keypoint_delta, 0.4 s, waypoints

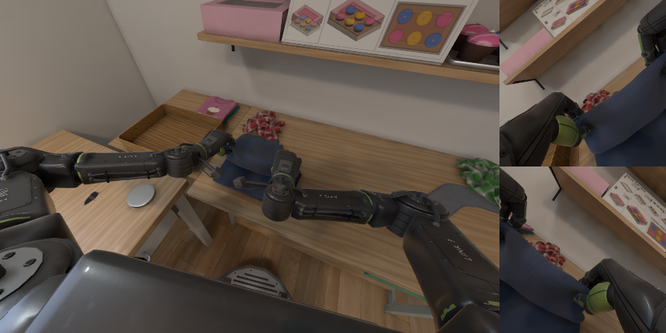R 106 446 355, 16 84 52, 26 -54 80, 2, tips 18 37 124, 22 55 127, 2 53 127, -13 48 122, -27 49 110. L -73 447 436, 28 85 46, -44 53 -72, 4, tips 17 -40 124, 19 -61 126, 4 -58 126, -12 -51 121, -27 -53 109. Base. Head 13 52. Camera 1423, 0 79 62, 100 0 0

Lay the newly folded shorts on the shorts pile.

R485532469504495508501499501t502535483i497477490m503488494r500499499l500500500 L485532468507494509502498502t502470485i501522491m500511495r500502499l500500500 B500500500
